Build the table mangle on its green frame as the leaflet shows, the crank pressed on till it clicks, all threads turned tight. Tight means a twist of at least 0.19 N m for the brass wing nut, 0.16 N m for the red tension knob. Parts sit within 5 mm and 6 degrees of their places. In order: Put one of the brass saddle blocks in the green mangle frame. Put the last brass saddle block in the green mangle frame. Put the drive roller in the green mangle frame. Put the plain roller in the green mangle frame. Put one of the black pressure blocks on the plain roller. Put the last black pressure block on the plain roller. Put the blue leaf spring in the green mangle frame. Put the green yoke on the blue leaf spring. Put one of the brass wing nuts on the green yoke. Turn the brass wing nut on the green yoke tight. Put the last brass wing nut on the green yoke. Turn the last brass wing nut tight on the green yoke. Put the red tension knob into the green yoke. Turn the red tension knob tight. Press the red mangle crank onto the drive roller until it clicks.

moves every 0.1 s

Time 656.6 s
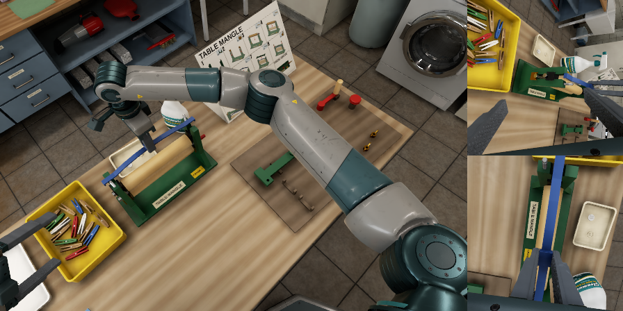C561 R433684362501600500433500574020e517628360 L389673293526562574520421559128e427627177

R502500498
R502503498
R501506498
R501507498
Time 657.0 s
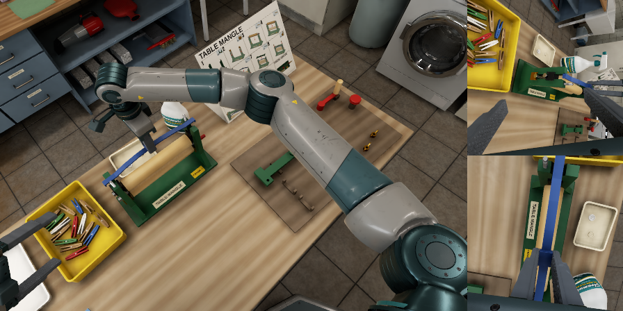C561 R433685362501600500433500574020e518629360 L389673293526562574520421559128e427627177

R501509498
R501510498
R501511498
R501511498
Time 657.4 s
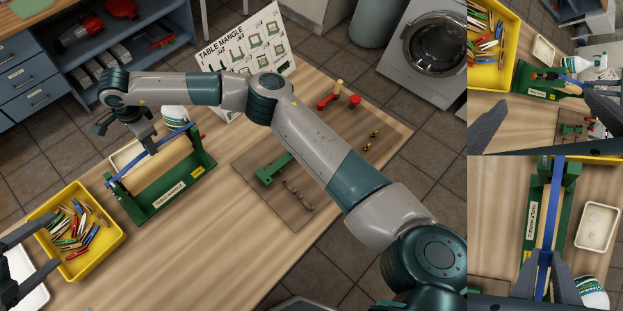C561 R433689362501600500433500574020e518631360 L389673293526562574520421559128e427627177

R501511498500500501500
R501511498
R501510499
R502510499
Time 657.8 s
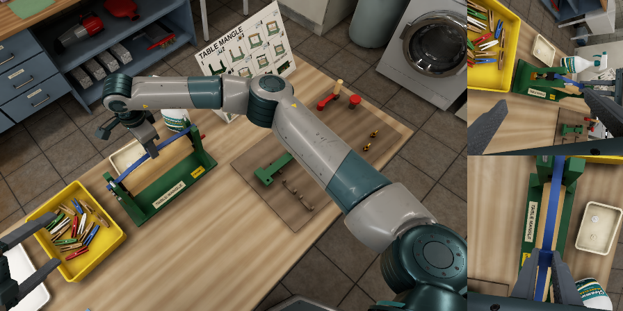C561 R433693362500600500433500574020e518633360 L389673293526562574520421559128e427627177

hold
R501503498
hold
hold
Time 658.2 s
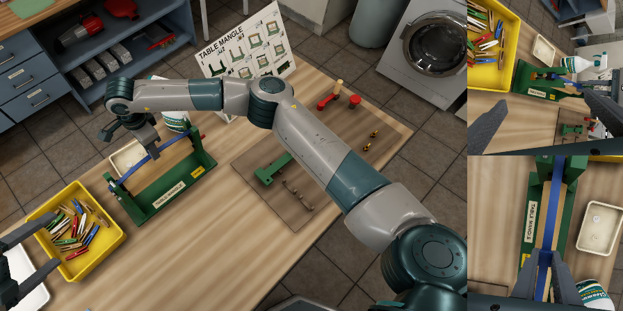C561 R433695362500600500433500574020e519634360 L389673293526562574520421559128e427627177

hold
hold
R501498499500500500516
hold
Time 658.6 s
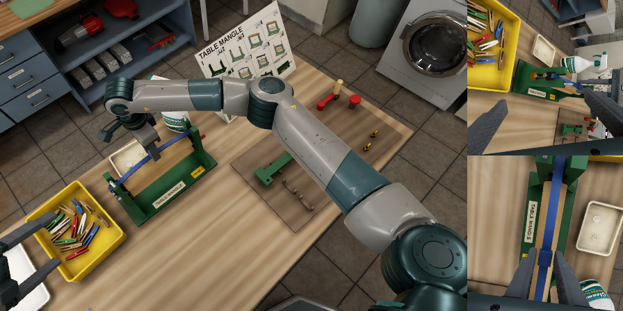C561 R433695362500600500433500574036e518634360 L389673293526562574520421559128e427627177

hold
hold
R503492499
R505480499
R518472502500500500503
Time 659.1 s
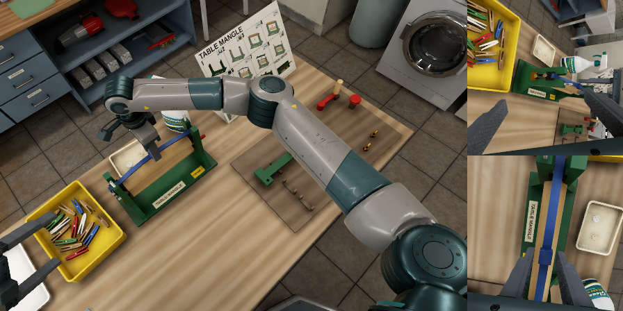C561 R433693362500600500433500574036e519633360 L389673293526562574520421559128e427627177

R537473506
R556480510500501500503
R568487513
R573493514500501500503
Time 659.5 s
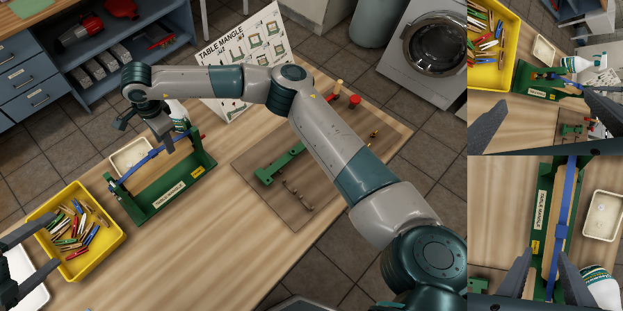C561 R447686365499600501433499575042e533631367 L389673293526562574520421558128e427627177

R574500513
R573508512499501499503
R571517512
R570525512499501499503
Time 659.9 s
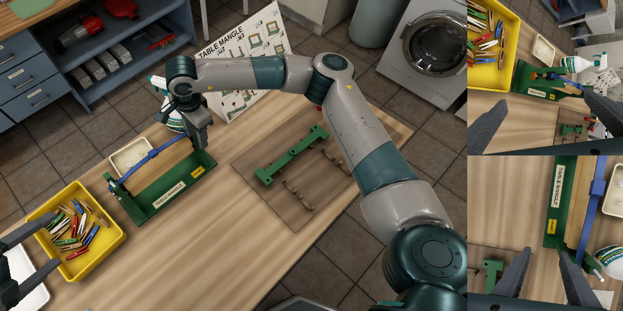C561 R470688369499600501434499575048e556631373 L389673293526562574520421558128e427627177

R568530513
R566533512
R565534512
R565535512500501499500
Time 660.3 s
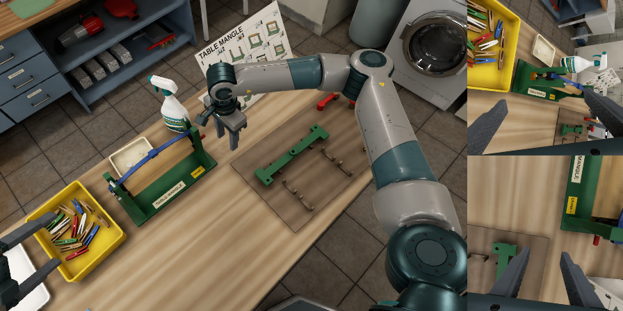C561 R492699373499600500434499576051e578631375 L389673293526562574520421558128e427627177

R564535512
R564535512
R564535512500501500500
R565535512
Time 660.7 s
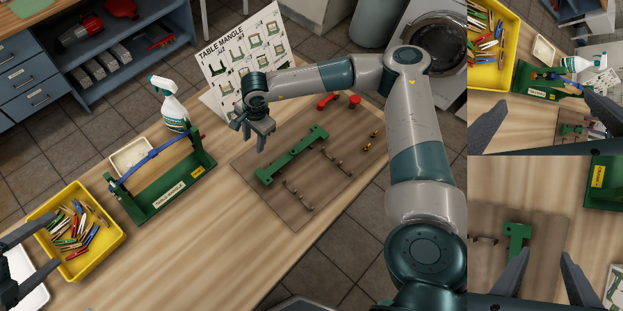C561 R513711378500600500435500576051e597627372 L389673293526562574520421558128e427627177

R565536512
R565535512
R564535512500501500500e534484489
R558531511
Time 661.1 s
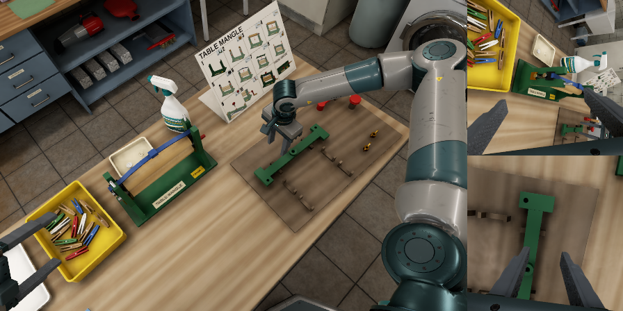C561 R534723382500600500436500577051e610620368 L389673293526562574520421558128e427627177

R548526509
R534517506
R520509502
hold
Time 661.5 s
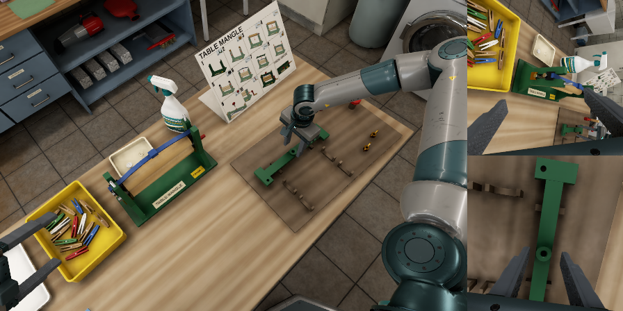C561 R546730384500600500436500577051e616617366 L389673293526562574520421559128e427627178

hold
hold
hold
R500505499
R500512499
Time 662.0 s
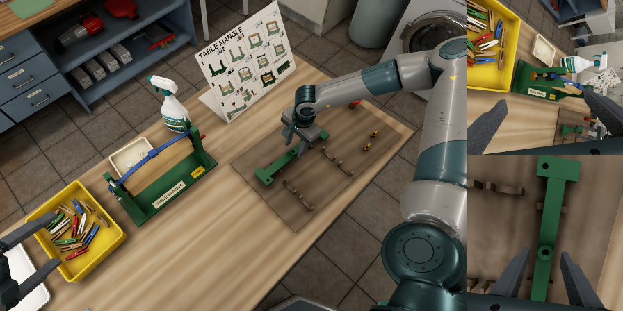C561 R547731384500600500436500577051e617616366 L389673293526562574520421559128e427627178

R500518499
R500520499
R500517499
R500513498
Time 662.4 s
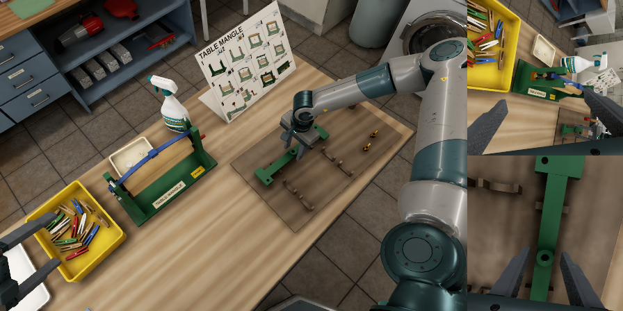C561 R547737384500600500436500577051e614619367 L389673293526562574520421559128e427627178

R501507499
hold
hold
hold
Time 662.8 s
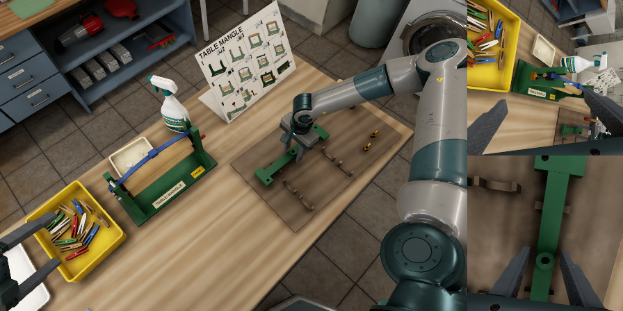C561 R547739384500600500436500577051e613619367 L389673293526562574520421559128e427627178

R500499499500500500460
R500499498500500500460
R500499498500500500466
hold
hold
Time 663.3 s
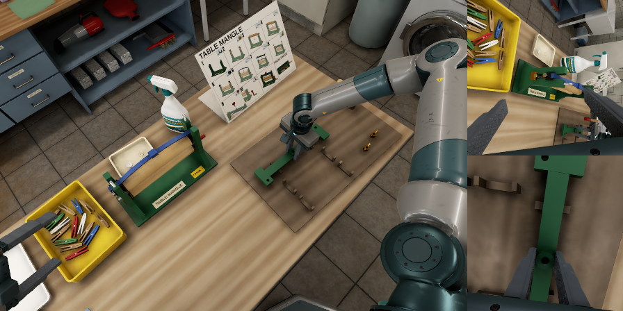C561 R547739384500600500436500577030e613619367 L389673293526562574520421559128e427627178

hold
R500491498
R498482498
R487470496
R473459493
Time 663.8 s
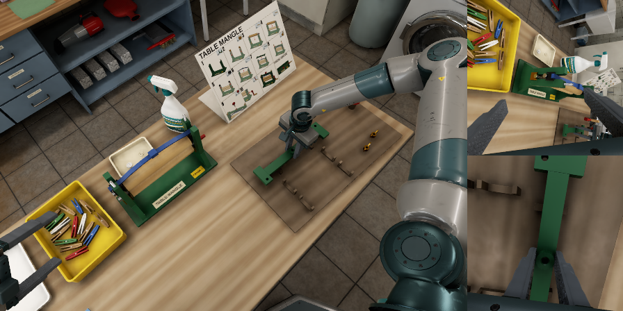C561 R545735384500600500436500577030e614619367 L389673293526562574520421559128e427627177

R457452489
R446452487
R440454486500499501500
R438456486
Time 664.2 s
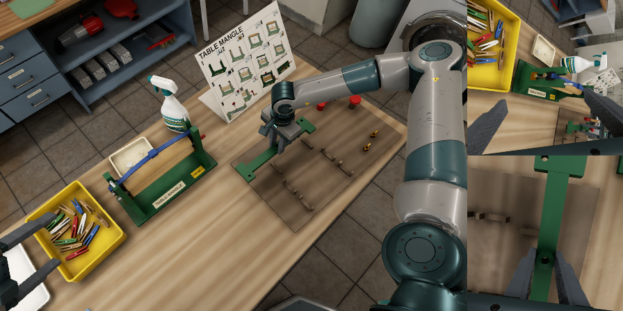C561 R528721381501600500436500577030e608622369 L389673293526562574520421559128e427627177

R438457486
R439457485500499501500
R439457484
R439457484e444513509
